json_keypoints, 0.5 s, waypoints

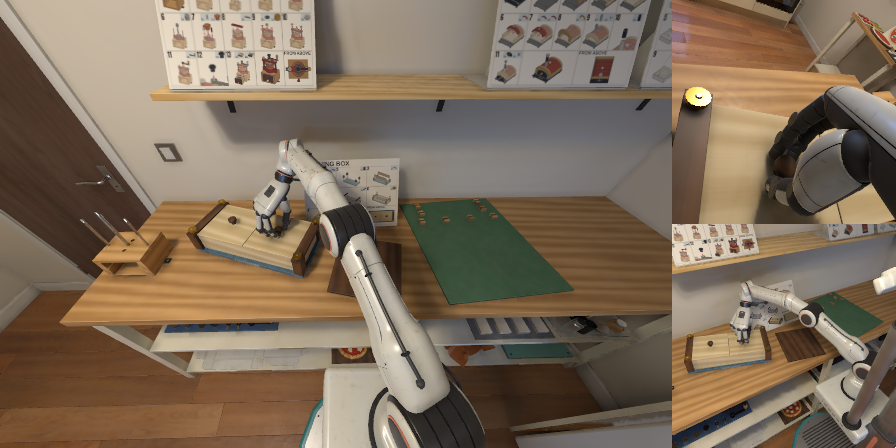R 626 374 1000, 0 -4 -100, -70 71 -3, 23, tips 21 43 176, 34 84 177, 8 92 177, -14 61 79, -31 60 72. Base. Head 0 44. Camera 25 158 1615, 72 0 -70, 0 -100 0
{"arm": {"points": [626.0, 379.4, 1120.1, 641.4, 358.8, 1000.9, 610.9, 389.8, 999.5], "thumb": [20.7, 43.3, 176.3], "index": [34.0, 84.3, 177.2], "middle": [8.3, 91.8, 176.8], "ring": [-14.2, 60.9, 79.3], "little": [-31.3, 59.5, 72.1]}, "base": [0.0, 0.0, 0.000], "head": [0.001, 0.767]}

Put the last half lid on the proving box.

{"arm": {"points": [625.9, 379.3, 1118.1, 650.8, 349.3, 999.3, 601.5, 399.4, 997.1], "thumb": [21.1, 33.9, 176.3], "index": [33.3, 106.3, 177.7], "middle": [9.1, 107.8, 178.1], "ring": [-14.1, 57.8, 87.4], "little": [-30.5, 56.7, 80.0]}, "base": [0.0, 0.1, 0.000]}
